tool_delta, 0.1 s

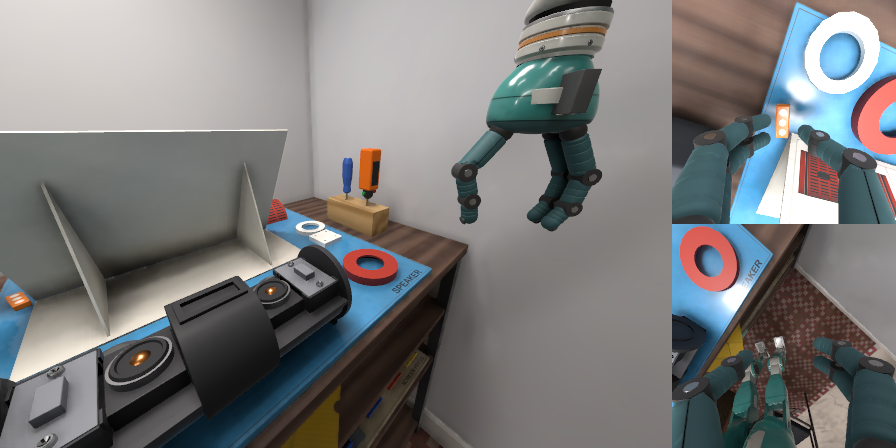R 201 91 252, 0 100 -1, 100 0 -7, 66, tips 0 -42 145, 12 41 147, -12 41 147. L -516 222 296, 0 100 2, 47 -2 88, 29, tips 0 24 146, 12 -22 147, -12 -23 147. Base. Head -9 23. Camera 1077, 0 39 92, 100 0 0

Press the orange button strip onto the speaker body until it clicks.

R500500500500500500501t500500500i500501500m500500500 L497499512500500500501t500500500i500500500m500500500 B500500500
